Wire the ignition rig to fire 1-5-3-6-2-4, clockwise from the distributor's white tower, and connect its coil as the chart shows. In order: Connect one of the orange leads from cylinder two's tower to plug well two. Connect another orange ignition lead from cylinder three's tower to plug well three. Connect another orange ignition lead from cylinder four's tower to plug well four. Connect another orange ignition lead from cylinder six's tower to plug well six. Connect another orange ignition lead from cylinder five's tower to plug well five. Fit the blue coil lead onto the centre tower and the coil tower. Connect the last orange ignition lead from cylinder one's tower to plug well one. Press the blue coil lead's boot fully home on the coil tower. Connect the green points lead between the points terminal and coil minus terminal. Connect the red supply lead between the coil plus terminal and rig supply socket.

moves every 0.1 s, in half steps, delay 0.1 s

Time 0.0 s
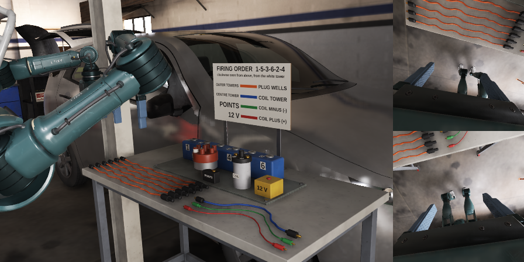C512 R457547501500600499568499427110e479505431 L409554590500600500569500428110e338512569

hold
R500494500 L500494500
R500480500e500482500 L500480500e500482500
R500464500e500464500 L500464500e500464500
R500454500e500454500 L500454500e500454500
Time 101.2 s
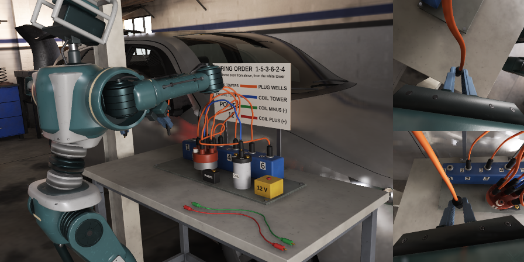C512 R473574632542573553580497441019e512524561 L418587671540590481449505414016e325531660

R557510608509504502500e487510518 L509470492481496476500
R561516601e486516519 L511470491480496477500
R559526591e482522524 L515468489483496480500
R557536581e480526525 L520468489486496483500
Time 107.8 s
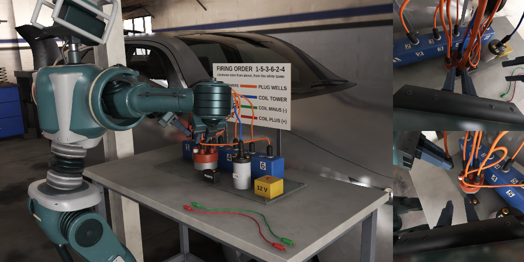C512 R508579574475572565594500535027e509529464 L496579605568572514521500402016e420524660

R585500442498508499500 L519510503
R585500442500508500500
R587502446500510500500e483514486 L500500500
R588504454498512499500e494510495 L500500500
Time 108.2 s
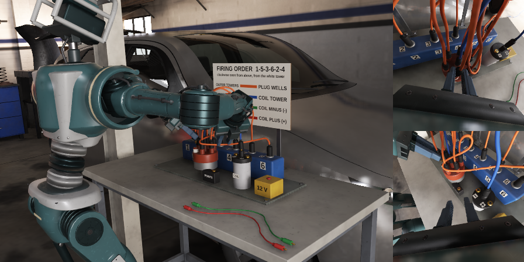C512 R527579561480572567596500529027e503532458 L499581606568572515521500402016e421525659

R573510487498516499500
R547518531500520500500
R523522549500518500500
R507514541500512500500
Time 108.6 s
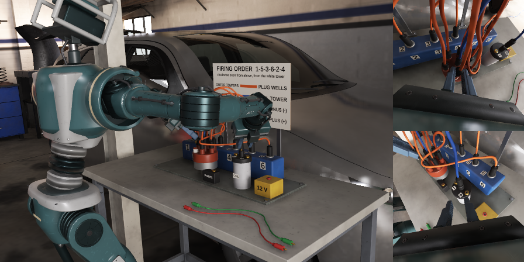C512 R540582561488572568599500517027e508530462 L499581606568572515521500402016e421525659

R499508523500508500500
hold
hold
hold
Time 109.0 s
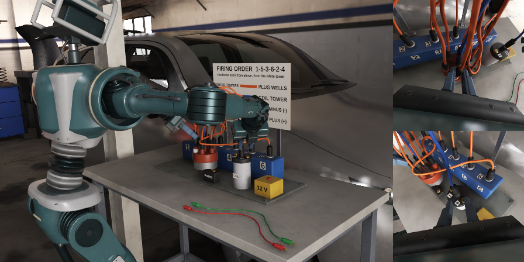C512 R541583565491572569599500512027e509530464 L499581606568572514521500402016e421525659

hold
L499508502500498497500
L496516502
L497526500
L500530500
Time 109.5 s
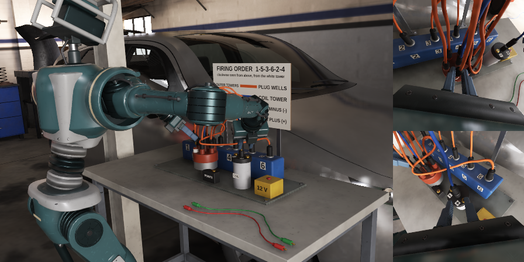C512 R541583565491572569599500512027e509530464 L499583606569571515522499402016e421528659

L500522500
hold
hold
hold
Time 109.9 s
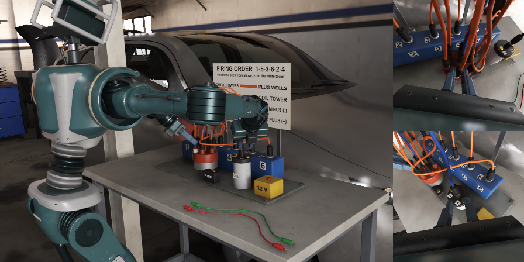C512 R540583565491572569599500512027e509530464 L499587606569571515522499402016e421530659

R497506516 L500512500
R492510530 L500520500
R493510536e519486527 L500526500
R495508533500500500500e516484524 L500530500
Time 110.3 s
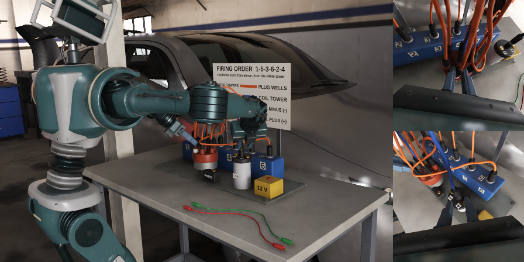C512 R539585569491572569599500512027e512528467 L499587606570570515522499402016e421531659

R498504527 L500526500
R499502523500500500473 L500522500
R501502514 L500510500
L500498500e503488500
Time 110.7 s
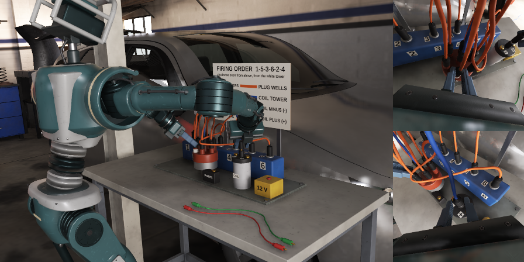C512 R538585575491572569599500513020e514527471 L499588606570570516522499402016e421531659

L500496500e501488498
Le503494497
hold
hold
hold
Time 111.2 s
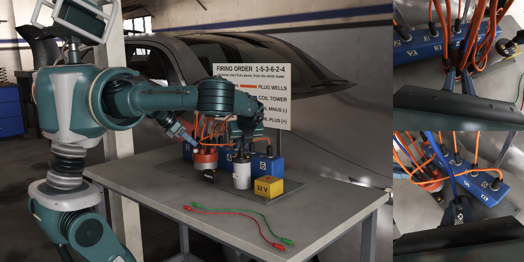C512 R539585575491572569599500513016e514527471 L499588606569571515522499402016e421530659

hold
R500510500
R502518501
R502526501
R502532501
R502530501
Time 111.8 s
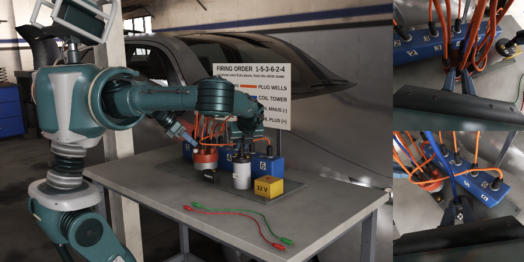C512 R539587575491571570599500513016e514527471 L499588606569571515522499402016e422530659

R502522501
R502512501
R502500501
R502498501
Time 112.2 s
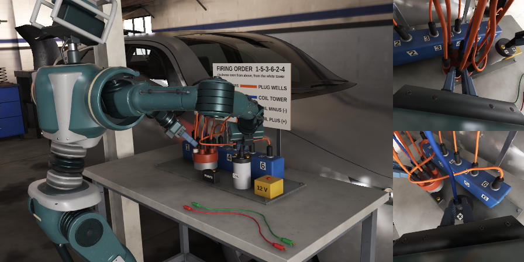C512 R539587575491571570599500513016e514527471 L499588606569571515522499402016e421530659

hold
hold
R502498501500500500510 L498496499500500500510
R502498501500500500508 L498496499500500500509
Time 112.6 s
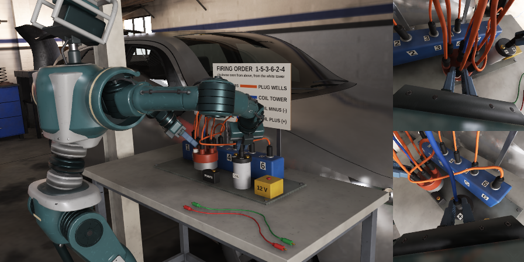C512 R539587575491572569599500513016e515527471 L499588606568571515522499402016e421530659

hold
R500500500
R501494493 L493494499
R500482482 L477480496
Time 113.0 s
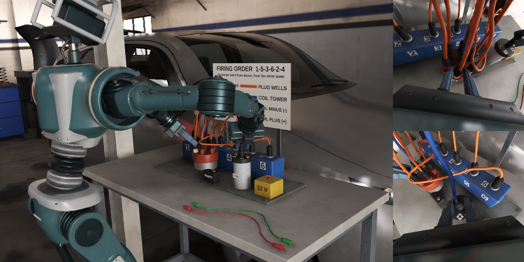C512 R539586575491572569599500513024e514527471 L498587606568571515522499402025e421529659

R503470463 L453464490
R508460446 L427454484e476468519
R505462430494500498507 L415462485505506510507e477460514
R496472419486498495500 L419484490512516523500e481454507
